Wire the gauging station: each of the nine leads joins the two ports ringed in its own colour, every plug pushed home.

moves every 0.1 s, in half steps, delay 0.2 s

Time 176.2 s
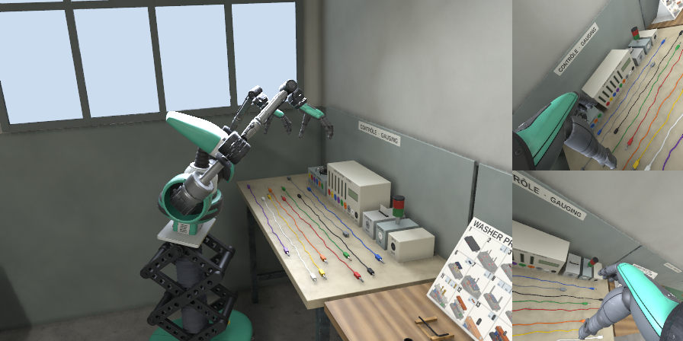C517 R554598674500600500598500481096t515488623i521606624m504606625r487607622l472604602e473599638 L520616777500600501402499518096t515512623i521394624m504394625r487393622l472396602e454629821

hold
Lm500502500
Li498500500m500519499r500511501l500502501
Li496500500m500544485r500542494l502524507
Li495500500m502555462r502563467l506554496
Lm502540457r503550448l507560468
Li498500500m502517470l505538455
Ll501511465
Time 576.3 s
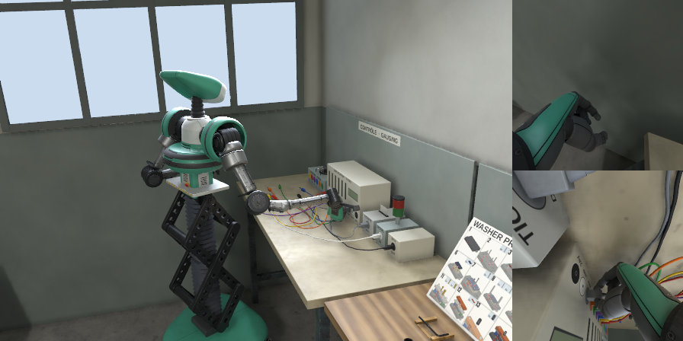C517 R594699715551512585476597501000t506540622i516564626m506545563r490543556l478542551e491665661 L431687846538581545577499437013t515473625i515434625m506457574r490460566l478461560e358664770

R502498506495500485500t512532485i507460480
R501500504495500485500
R500502506497500487500
R501502504498500491500
hold
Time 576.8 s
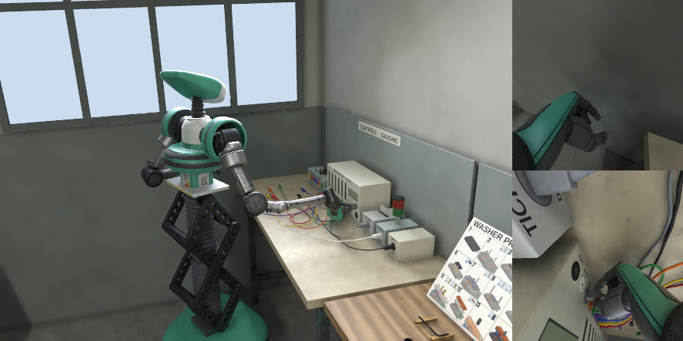C517 R594699715552510585487599496001t509538623i516563626m506545563r490543556l478542551e488666661 L431687846538581545578499437013t515473625i515434625m506457574r490460566l478461560e358664770

hold
R501500502t509527488i505468486r500500499
R500500500t508521492i504474490
Rt507517494i503478492
Rt507515496i503482494
Rt507513497i503484495
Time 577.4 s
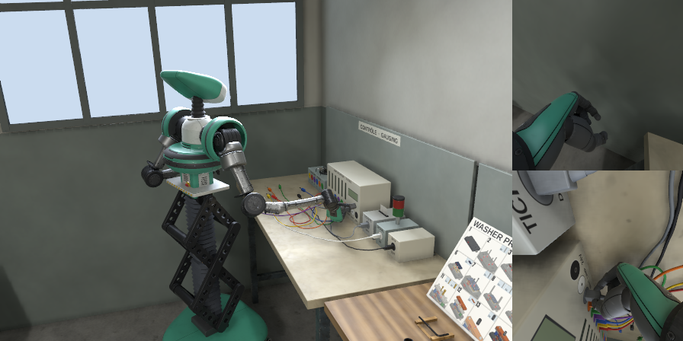C517 R593700715552509585489599496003t510535624i516562626m506545563r490543556l478542550e487666660 L431687846538581545578499437013t515473625i515434625m506457574r490460566l478461560e358664770

Rt506512497i502486496
R501498502t506514496i502483495m500500501r499500501l500500501
R505496503498500504500t507526490i504472488m500500502r500499502l501499502
R510494505496500511500t509537481i508461479
R514492507496502511500t510539480i508459477m500501500r500500499
R517490507498504510500m500500499l500500499
R515492505498502507500l500501499
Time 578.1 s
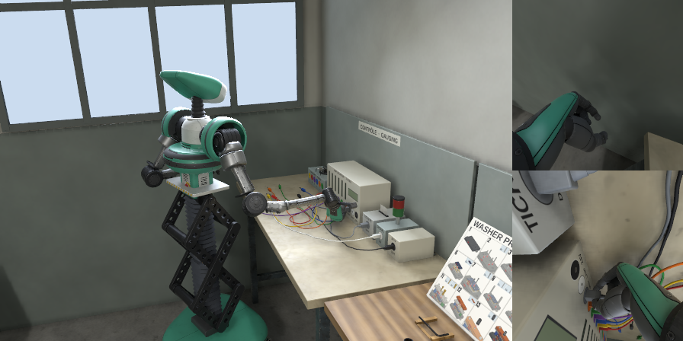C517 R594699715551514585484598494001t508537623i516562626m506545564r490542557l479541552e490665660 L431687846538581545577499437013t515473625i515434625m506457574r490460566l478461560e358664770

R517494504498502507500t512536481m500500499
R518494506
R517494507498502501500
R515494508
hold
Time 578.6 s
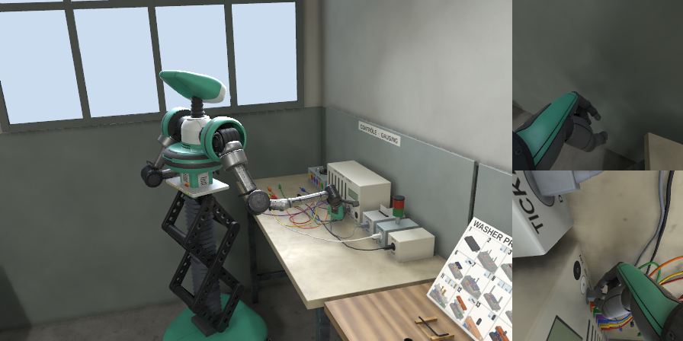C517 R594699715551518584477597493000t506540622i515564627m506545563r490543556l478542551e492664660 L430687846538580545577498437013t515473625i515434625m506457574r490460566l478461560e358664770

hold
R508500506503500492500t507518494i504476492
R504502505505498485500t500499500i500499500
R500504503506498482500i500501500
R496506501504498483500t500499500i500502500e476508494
R493506501504500489500t501499500i500501500
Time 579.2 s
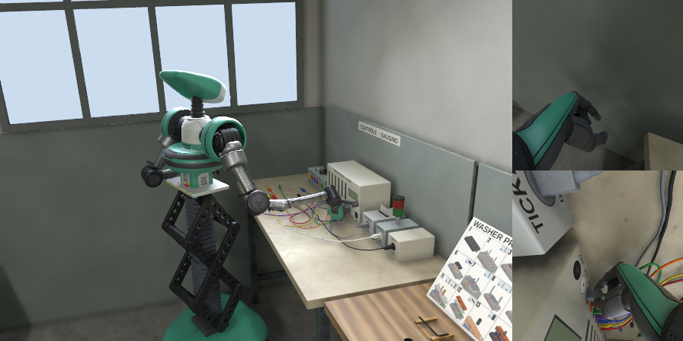C517 R594699715551514585483598494002t506538623i515566627m506545563r490543556l478542551e490665660 L431687846538581545578499437013t515473625i515434625m506457574r490460566l478461560e358664770

Rt500499499i499502499
Rt504491500i500506499m500498503r500500503l500498502
Rt507488501i500503499m500499504r500499504l501498503
Rt508489501m500499507r500497505l501498506
Rt504496501i500498500m500499507r500498505
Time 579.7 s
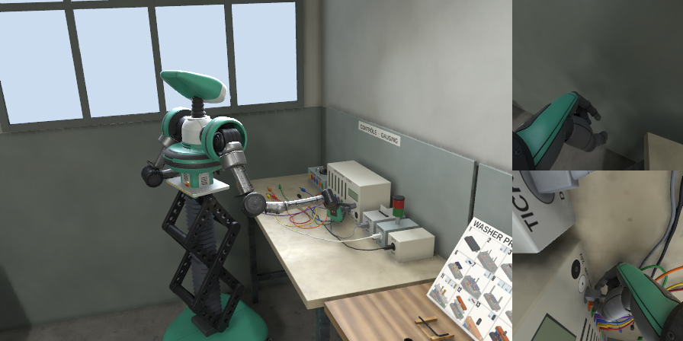C517 R593700715552509585489599496011t508531623i514570626m506544564r490543558l478541552e487666660 L431687847538581545578499437013t515473625i515434625m506457574r490460566l478461560e358664770

Rt502500501m500500502r500500504l500500503
Rm500500502r500501503l500500502
R499500498t501502500i500497499m500501504r500500503l500500502
R491498487m500500502
R479496473m500500502
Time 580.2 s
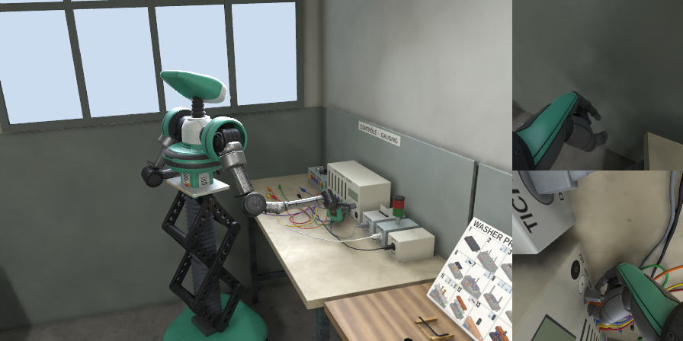C517 R593700715552509585489599496016t515525625i515569626m506543571r490541564l479539558e487666660 L431687846538581545578499437013t515473625i515434625m506457574r490460566l478461560e358664770

R464490455499498498500m500500501
R450482445497496497500
R450468451494490490500
R457456466487482482500
R465452488485476476500
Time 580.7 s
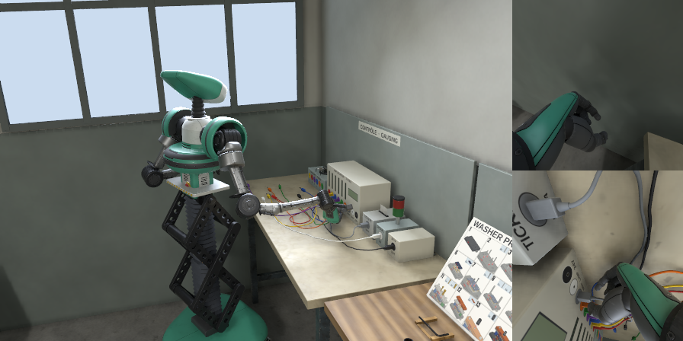C517 R585697706551510586491599494014t515526624i515567625m507543574r490540566l479539559e477665652 L431687846538581545577499437013t515473625i515434625m506457574r490460566l478461560e358664770

R471454506483476475500
R473464526485476476500
R473474539485476476500
R475486548483476475500
R479492552483476475500
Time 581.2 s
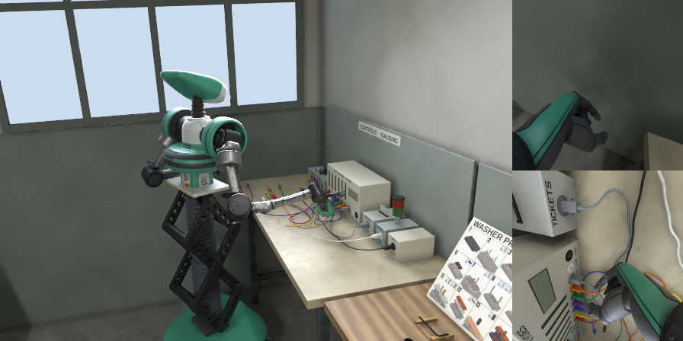C517 R576686706535514593514597481014t515526624i515567625m507543574r490540566l479539559e473662646 L431687846538581545578499437013t515473625i515434625m506457574r490460566l478461560e358664770

R480498554483476478500
R483500554483476478500e510494496
R483502554483478475500e512494495
R483502554483478475500e513496500
R482504555483476478500
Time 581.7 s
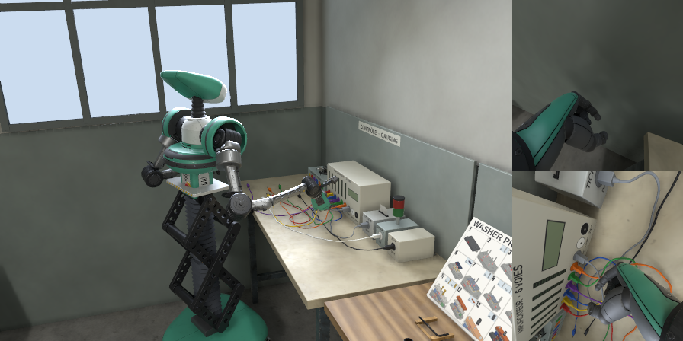C517 R570685720518523596539588472014t515526624i515567625m507543574r490540566l479539559e474661646 L431687847538581545578499437013t515473625i515434625m506457574r490460566l478461560e358664770

R483502557485476476500
R483504557483476475500
R483504554483478475500
R483500554483478475500
R482502555483476478500
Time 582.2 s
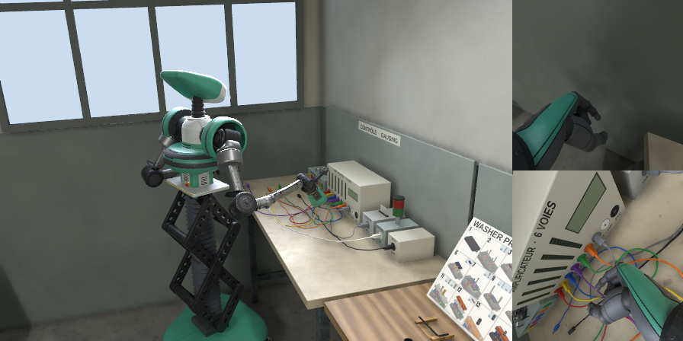C517 R566687733505533594561574471014t515526624i515567625m507543574r490540566l479539559e477661647 L431687846538581545578499437013t515473625i515434625m506457574r490460566l478461560e358664770

R483502557482476476500
R483502557482478476500
R482502555485478476500
R482502555485476476500
R482504555482476476500
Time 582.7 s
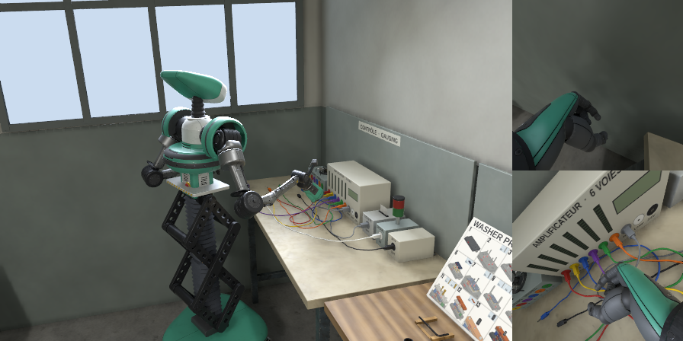C517 R561688749494549587582552476014t515526624i515567625m507543574r490540566l479539559e485662652 L431687846538581545578499437013t515473625i515434625m506457574r490460566l478461560e358664770

R482502555482478476500e530502522
R482502555485478476500
R482502555485476476500
R480504557482476476500
R480504557482476476500
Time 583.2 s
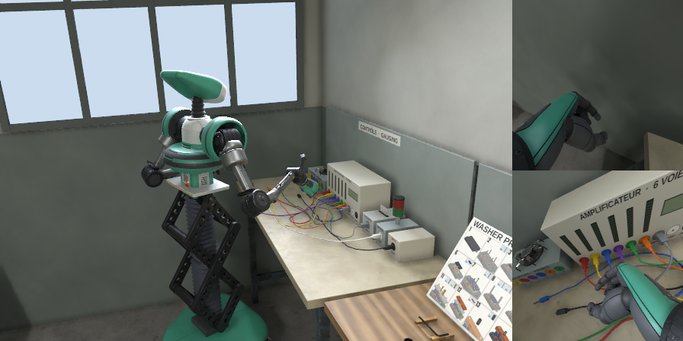C517 R556689763489563577595530489014t515526624i515567625m507543574r490540566l479539559e492663658 L431687846538581545578499437013t515473625i515434625m506457574r490460566l478461560e358664770

R480504557483476475500
R482508555485478476500
R482514558485478476500
R482520558485478479500
R483530554490486485500
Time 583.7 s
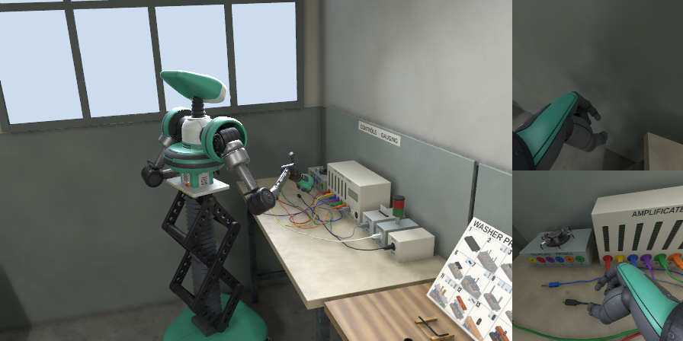C517 R551692777490577563599508507014t515526624i515567625m507543574r490540566l479539559e496665669 L431687846538581545578499437013t515473625i515434625m506457574r490460566l478461560e358664770

R485538544496494493500
R491536529500498497500
R495528515
R500516506500500500500
hold
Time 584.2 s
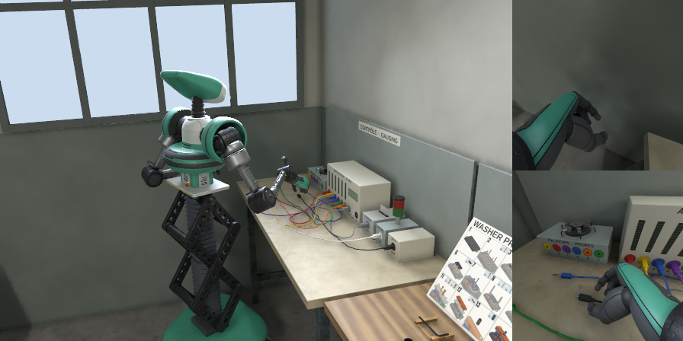C517 R548699788491582557599499516014t515526624i515567625m507543574r490540566l479539559e496667677 L431687847538581545578499437013t515473625i515434625m506457574r490460566l478461560e358664770

hold
hold
R502508506500498500500
R508518512500494500500
R509526519500494500500e513494515
R506528519500494500500
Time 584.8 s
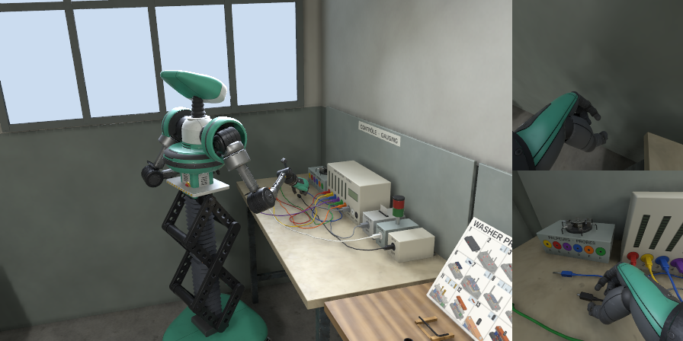C517 R548702789491582557599499516014t515526624i515567625m507543574r490540566l479539559e496668678 L431687846538581545578499437013t515473625i515434625m506457574r490460566l478461560e358664770

R503524513
R501518507
R498508504
hold
hold
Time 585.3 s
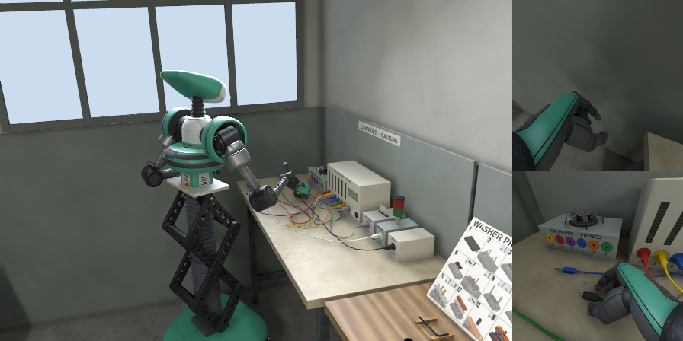C517 R549709793489582557598500520014t515526624i515567625m507543574r490540566l479539559e497667682 L431687847538581545578499437013t515473625i515434625m506457574r490460566l478461560e358664770

hold
Rt500504500i500496500
hold
Rt500504500i500496500
Rt500504500i501496500
Ri501496500
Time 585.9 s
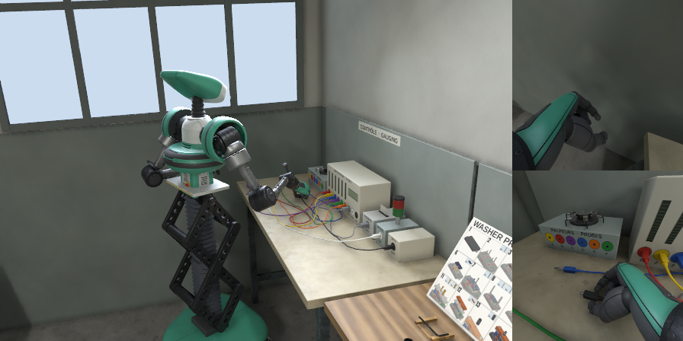C517 R549709793489582557598499520008t515530624i515564625m507543574r490540566l479539559e497668682 L431687846538581545578499437013t515473625i515434625m506457574r490460566l478461560e358664770

Rt500503500i501496500
Rt500504500i500496500
Ri500496500
Rt500504499i500495499
Rt501514495i502486494m500500498r500500498l500500498
